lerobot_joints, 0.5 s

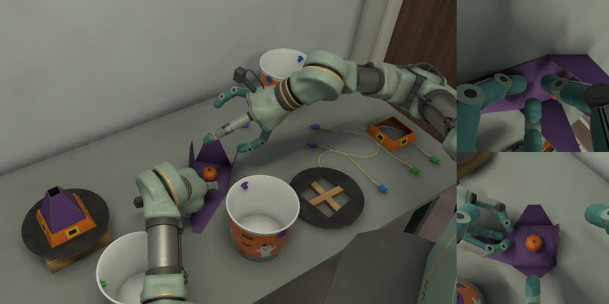R joints 46 62 -36 130 -152 89 -49, 525 -275 963, 70 23 -67, -5 -93 -37, 107, tips 0 -64 147, 55 32 147, -51 29 148. L joints 59 -4 -58 68 -139 81 11, 552 -199 824, 9 -63 -77, 91 -26 32, 18, tips 0 18 147, 14 -8 146, -15 -9 146. Torso joints 307. Base. Camera 218 332 1594, 31 -63 -72, -89 -46 2
{"right_j1.pos": 46.4, "right_j2.pos": 61.6, "right_j3.pos": -35.6, "right_j4.pos": 130.1, "right_j5.pos": -151.6, "right_j6.pos": 89.1, "right_j7.pos": -48.9, "right_grip.pos": 76, "right_thumb_x.pos": 0.0, "right_thumb_y.pos": -63.5, "right_thumb_z.pos": 146.7, "right_index_x.pos": 54.5, "right_index_y.pos": 31.6, "right_index_z.pos": 146.7, "right_middle_x.pos": -50.5, "right_middle_y.pos": 29.2, "right_middle_z.pos": 147.6, "left_j1.pos": 58.9, "left_j2.pos": -3.5, "left_j3.pos": -58.3, "left_j4.pos": 68.1, "left_j5.pos": -139.0, "left_j6.pos": 80.7, "left_j7.pos": 10.7, "left_grip.pos": 13, "left_thumb_x.pos": 0.0, "left_thumb_y.pos": 17.7, "left_thumb_z.pos": 147.0, "left_index_x.pos": 13.9, "left_index_y.pos": -8.1, "left_index_z.pos": 146.3, "left_middle_x.pos": -15.1, "left_middle_y.pos": -8.7, "left_middle_z.pos": 146.5, "t1.pos": 306.5, "forward.pos": 0.0, "left.pos": 0.0, "turn_left.pos": 0.0}

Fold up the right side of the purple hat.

{"right_j1.pos": 52.3, "right_j2.pos": 51.6, "right_j3.pos": -41.2, "right_j4.pos": 116.9, "right_j5.pos": -155.1, "right_j6.pos": 88.1, "right_j7.pos": -53.8, "right_grip.pos": 79, "right_thumb_x.pos": 0.0, "right_thumb_y.pos": -63.1, "right_thumb_z.pos": 146.6, "right_index_x.pos": 54.8, "right_index_y.pos": 31.8, "right_index_z.pos": 146.6, "right_middle_x.pos": -55.5, "right_middle_y.pos": 31.6, "right_middle_z.pos": 146.5, "left_j1.pos": 58.1, "left_j2.pos": -3.5, "left_j3.pos": -58.2, "left_j4.pos": 67.7, "left_j5.pos": -138.9, "left_j6.pos": 80.0, "left_j7.pos": 10.3, "left_grip.pos": 22, "left_thumb_x.pos": 0.0, "left_thumb_y.pos": 17.9, "left_thumb_z.pos": 147.0, "left_index_x.pos": 29.1, "left_index_y.pos": -18.5, "left_index_z.pos": 151.1, "left_middle_x.pos": -15.3, "left_middle_y.pos": -8.9, "left_middle_z.pos": 146.6, "t1.pos": 306.3, "forward.pos": 0.0, "left.pos": 0.1, "turn_left.pos": 0.0}
